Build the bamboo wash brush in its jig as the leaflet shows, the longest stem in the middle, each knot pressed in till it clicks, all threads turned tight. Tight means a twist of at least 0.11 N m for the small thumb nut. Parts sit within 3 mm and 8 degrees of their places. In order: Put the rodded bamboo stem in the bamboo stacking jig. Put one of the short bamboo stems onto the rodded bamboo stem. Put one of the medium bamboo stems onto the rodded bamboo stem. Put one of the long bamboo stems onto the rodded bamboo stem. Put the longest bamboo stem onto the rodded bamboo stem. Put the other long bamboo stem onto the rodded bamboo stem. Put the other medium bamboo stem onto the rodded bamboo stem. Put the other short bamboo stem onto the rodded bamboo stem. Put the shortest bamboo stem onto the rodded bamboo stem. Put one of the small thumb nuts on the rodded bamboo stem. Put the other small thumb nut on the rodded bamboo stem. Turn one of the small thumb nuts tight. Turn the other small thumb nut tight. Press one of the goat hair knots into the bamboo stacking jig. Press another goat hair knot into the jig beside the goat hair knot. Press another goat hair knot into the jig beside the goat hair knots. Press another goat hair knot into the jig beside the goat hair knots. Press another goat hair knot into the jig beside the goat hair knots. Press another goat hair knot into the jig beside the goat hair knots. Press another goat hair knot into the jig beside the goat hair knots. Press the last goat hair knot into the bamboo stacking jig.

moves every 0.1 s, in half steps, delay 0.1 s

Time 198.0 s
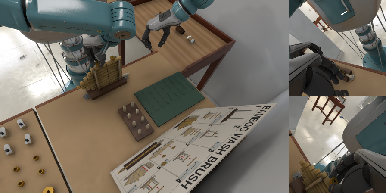C557 R463610352500600500432500574010t514535624i524560625m506559625e413548326 L514604375500600500599500512024t515472624i524434625m506434625e537541443

R499500498500614500500
R499500498499614498500
R500500500499614498500e400492457
R498500501502608499500
R498500501502600499500e425472476
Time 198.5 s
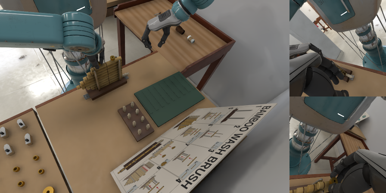C557 R463610351499600499530501595010t514535625i525560625m506559624e389548314 L514603375500600500599500513024t515472624i524434625m506434625e537540443

R500500500499592498500
R500500500499580498500
R500500503502570499500e478456494
R500500503502566499500
R500500503503568500500
